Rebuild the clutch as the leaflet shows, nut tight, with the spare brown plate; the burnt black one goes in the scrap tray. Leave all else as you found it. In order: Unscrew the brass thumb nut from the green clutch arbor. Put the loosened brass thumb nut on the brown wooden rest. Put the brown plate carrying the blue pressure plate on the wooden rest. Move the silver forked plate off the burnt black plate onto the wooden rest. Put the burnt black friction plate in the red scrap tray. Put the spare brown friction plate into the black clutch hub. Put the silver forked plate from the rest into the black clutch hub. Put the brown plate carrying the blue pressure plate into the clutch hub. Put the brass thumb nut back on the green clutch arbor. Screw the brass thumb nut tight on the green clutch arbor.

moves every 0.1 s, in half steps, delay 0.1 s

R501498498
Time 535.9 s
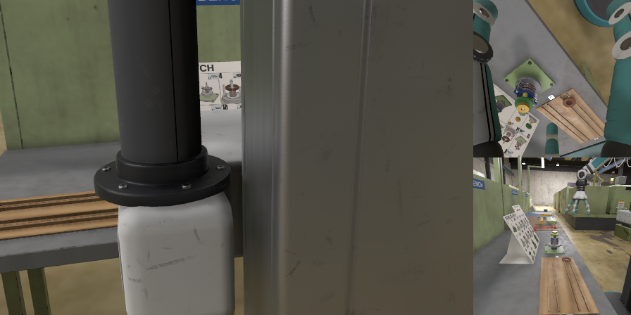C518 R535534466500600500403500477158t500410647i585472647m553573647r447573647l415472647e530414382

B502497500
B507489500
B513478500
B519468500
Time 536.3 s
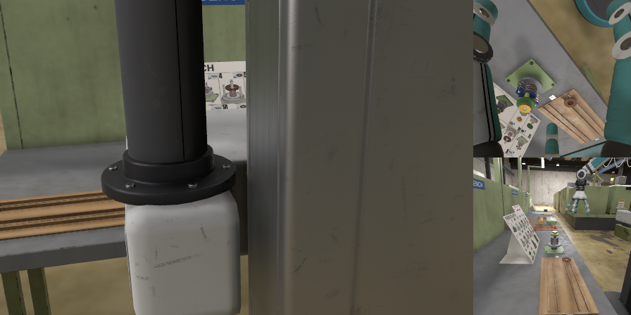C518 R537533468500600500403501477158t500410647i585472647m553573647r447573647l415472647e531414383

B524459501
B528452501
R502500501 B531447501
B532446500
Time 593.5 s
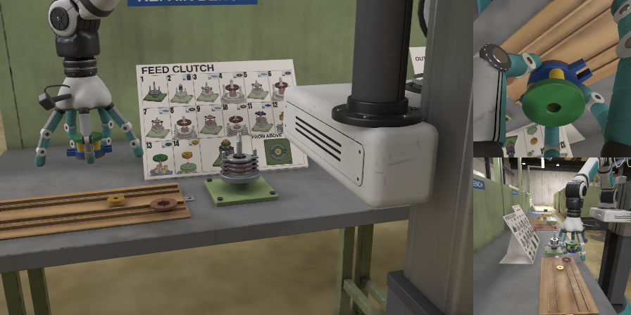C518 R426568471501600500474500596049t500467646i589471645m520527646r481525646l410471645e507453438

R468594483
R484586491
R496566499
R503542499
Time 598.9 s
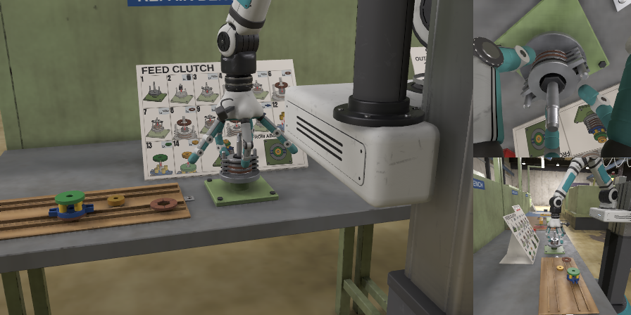C518 R500580504500600500473500596065t500459646i613463629m524533646r476532646l387463629e539435456

Rt500500501m500499500r501499500
Rt500503499i499501501m498498499r502497499l502501502
Rt500506497i496502504m497496498r503496498l506502505
Rt500510497i494502506m495493498r505493498l506502505
Rt500508498i494502505l506502505
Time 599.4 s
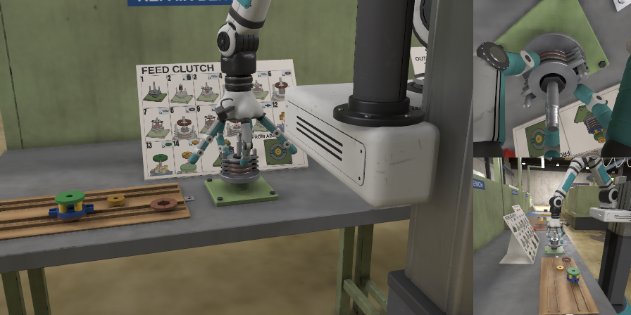C518 R500580504500600500473500596052t500466646i611464631m520528646r480527646l389464631e539435456

Rt500507498i494502505l506502505
R503496499i494502505l506502505
R503478499i494502505l506502504
R503454499l506502504
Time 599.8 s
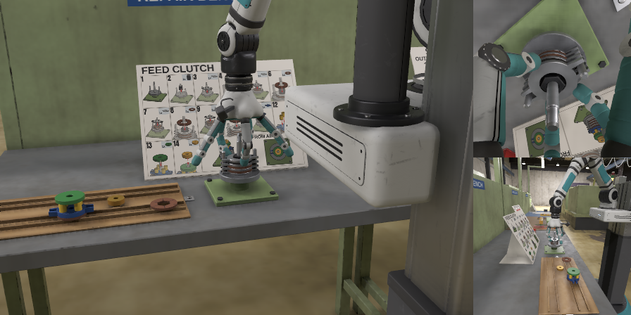C518 R500579504500600500473500596050t500467646i604466637m520527646r481526646l397467637e539435456

R503430497l507502504
R499416497l507502504
R490422498
R474438496l505501502
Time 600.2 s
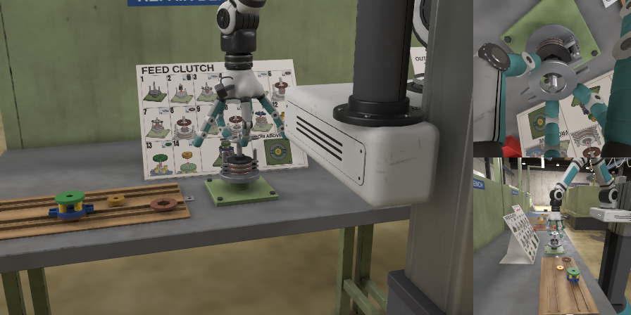C518 R500566504500600500473500596050t500467646i600468640m519527646r481526646l405469642e544428450

R441462496
R410478494l503501501
R394494490
R392504489
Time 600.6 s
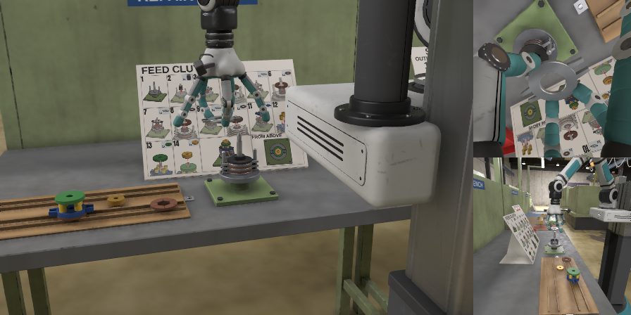C518 R491557503500600500474500596050t500467646i600468640m519527646r481526646l410470644e541428447

R394516490
R396524490
R400538490
R409552491
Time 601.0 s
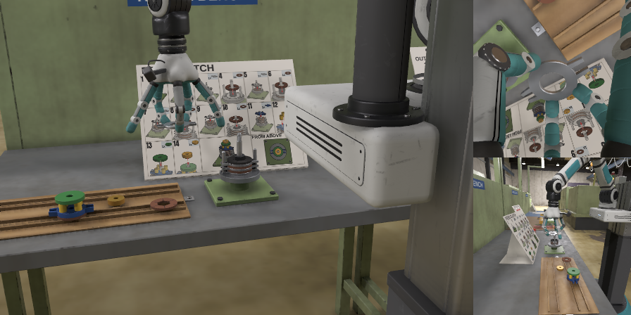C518 R467559501501600500474500596050t500467646i600468640m519527646r481526646l410471645e528438449

R423570493
R438582494
R457594495
R475596497501502503500
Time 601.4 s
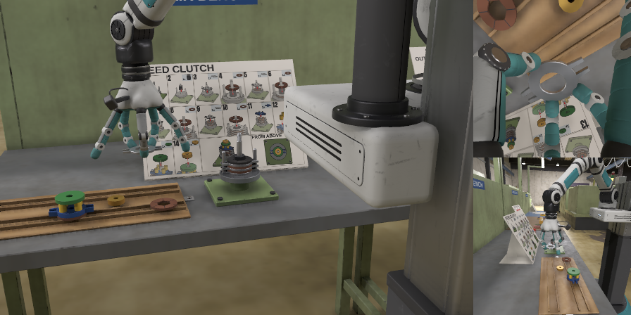C518 R446575500501600500474501596050t500467646i600468640m519527646r481526646l411471645e514454452

R492582499
R501558498
R504536500
R503520499
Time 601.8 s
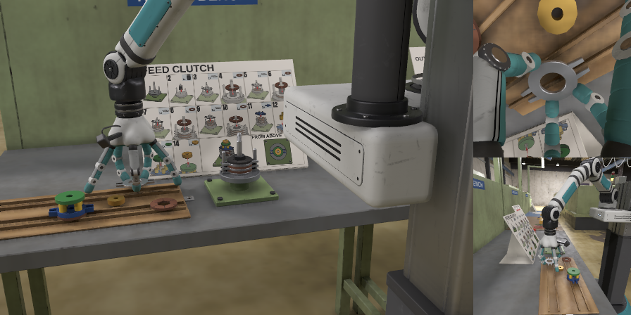C518 R442593499501600500475500597050t500467646i600468640m519527646r481526646l411471645e508466455

R503508499
hold
hold
Rt500503499m498497499r502498499
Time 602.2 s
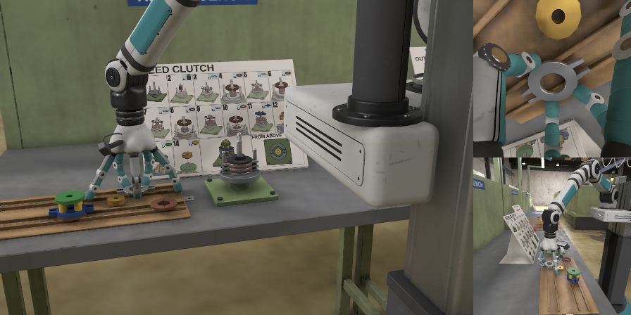C518 R442596499500600500474500597050t500467646i600468640m519527646r481526646l411471645e508468455

Rt500499500m500499500r500499500
Rm500501500r499500500
Rm500501500r499501500
Rt500499500m501501500
Rm501501500r499501500
Rt500495500i501500499m503504500r497505500l498500499
Rt500494500i507498495m505507500r494508500l489496494
Rt500494500i510497492m506508500r494509500l487496492
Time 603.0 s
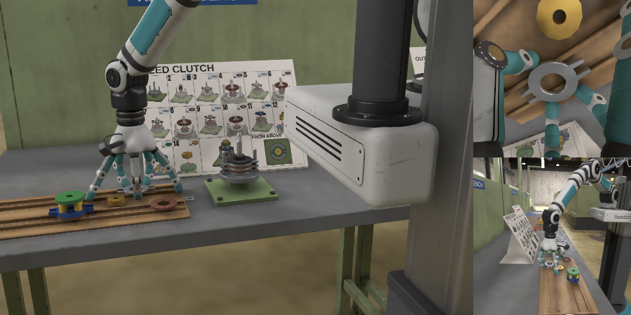C518 R442596499500600500474500597058t500462646i600468640m521530646r479529646l409471644e508468455

Rm505506501r495507501l484495490
R503488499i507498494m504504501r496505501l487496491
R503472499i505498496
R504444500m499499500r501499500l496499496
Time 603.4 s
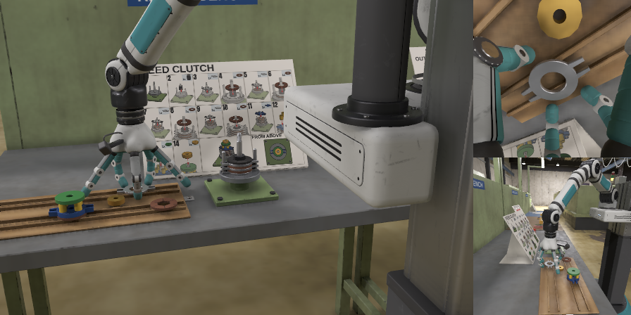C518 R442595499500600500474500597074t500457646i611464631m527537647r473537647l391465632e508468455

R509414499t500500501m498498500r502497500l498499498
R523396501i502499498m498497500l498499498
R542394502r502498500l496499496
R565404505r501499500l498499498
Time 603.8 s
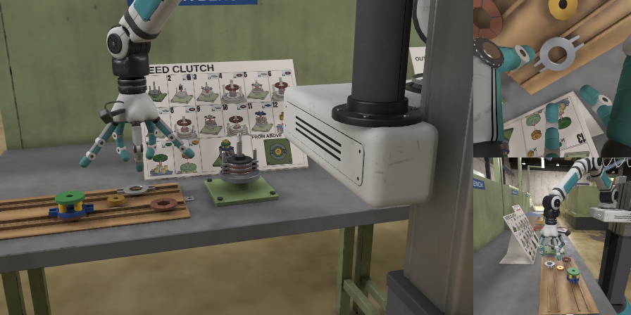C518 R445576500500600500474500597070t500457647i612464630m526535647r474535647l389464631e513456453

R584420506i500500499
R599438505l498499498
R609456507l499500499
R614472507
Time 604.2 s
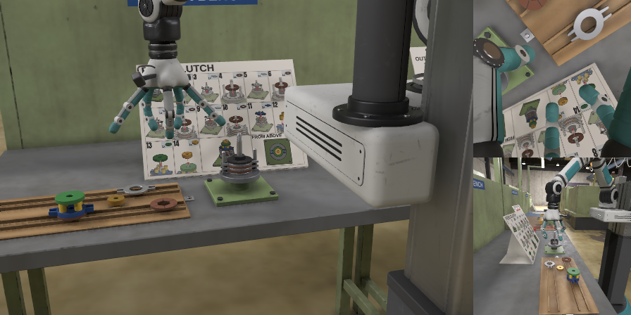C518 R464561501500600500474500597069t500457647i612464629m525534647r475535647l387463629e526439449

R617484508i500500501
R617496508
R612510506i500500501
R591528504
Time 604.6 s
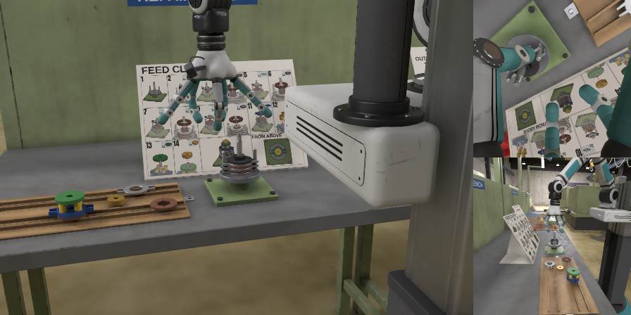C518 R489559503499600500474500597069t500457647i613463629m525534647r475535647l387463629e540429447

R561548503
R532564502i501500499
R513570501
R505560498500498500500
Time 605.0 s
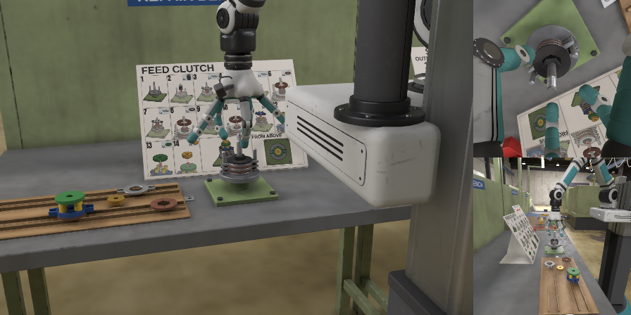C518 R500570504500600500474500597069t500457647i611464631m525534647r475535647l387463629e543430451

R503544497
R503528499i503499497
R501516498
R501508498
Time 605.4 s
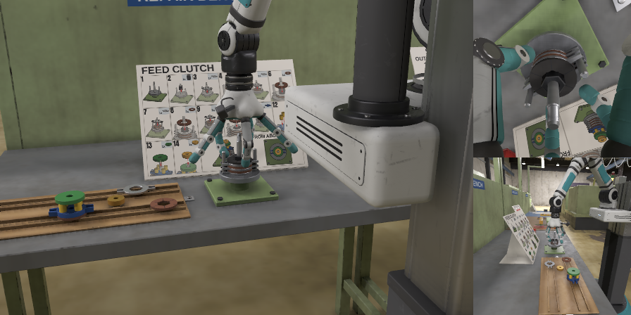C518 R500580504500600500474500596069t500457647i611464631m525534647r475535647l387463629e539435456

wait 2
R503498499
hold
Rt500504500i501500499m498497500r502497500
Rt500508500m496495500r504494500
Rt500510500m494492500r506492500
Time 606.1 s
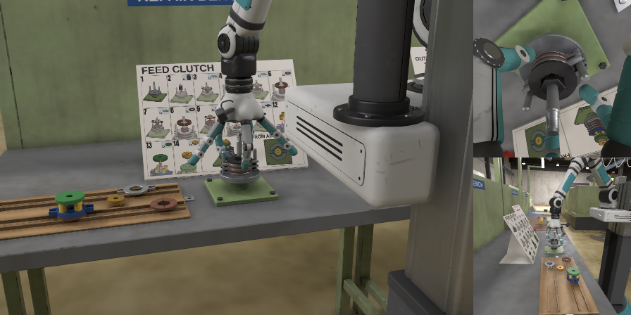C518 R500580504500600500474500596069t500458647i612464630m525534647r475535647l387463629e538436457

Rt500506500m497496500r503496500
Rm497496500r503496500
Rt500504498m499498499r501498499
Rt500507497i500500499m497496498r503496498l503501503
Rt500510496i497501503m495493497r504494497l506502505
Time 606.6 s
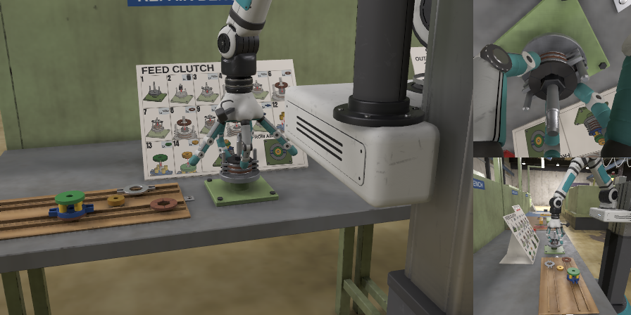C518 R500580504500600500474500596053t500466647i611464631m521528647r480528647l387463629e538436457

Ri494502505r505494497l506502505
Ri494502505l506502505
R503488499i494502504l506502505
R503468499i495501504r504494498l506502505
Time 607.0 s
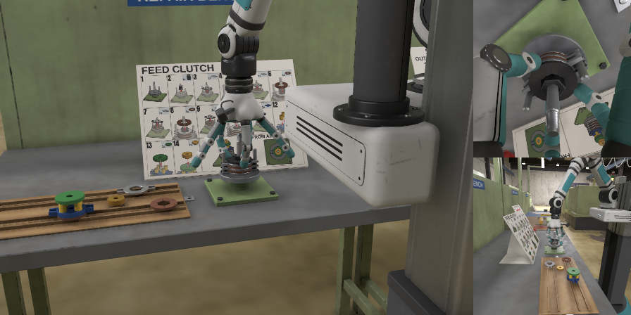C518 R500581504500600500474500596051t500467646i606466636m520528647r480527646l393465634e538436457

R503446499i496501503l506502504
R503426499i495501503l505501503
R504420500i498501501m495493497l503501502
R508428501500498500500l505502503
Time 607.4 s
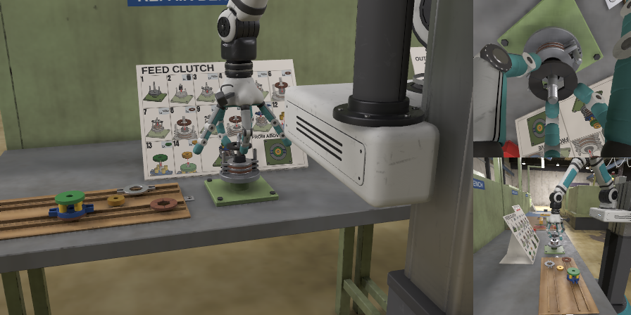C518 R500572504500600500474500596051t500467646i600467640m521528647r480527646l400468640e543430452

R529446507500494500500i498501501
R561462516500488500500i496501502
R585476525498482499500
R596488534500476500500i496501502l502501501
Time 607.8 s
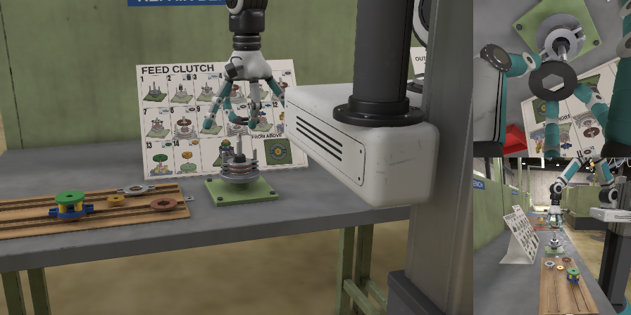C518 R507558506500600500469500595051t500467646i596469642m520528646r480527646l406470643e550424446

R598494540500472500500i496501502
R598496541501472498500
R595498547501470498500i497501501l502500501
R593500553501466498500
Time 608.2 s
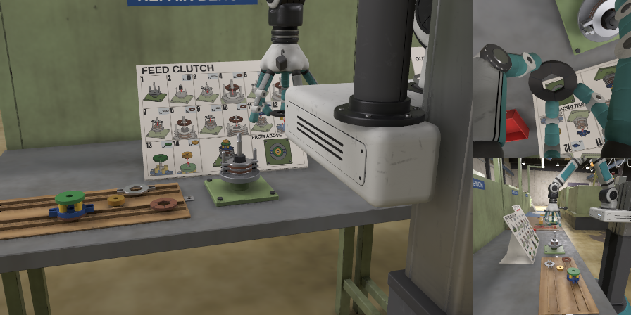C518 R527556514499600500451500587051t500467646i592470644m520528646r480527646l407470644e559423448

R590500556501466498500
R586498560501464498500
R583498566500462500500
R579498571500462500500
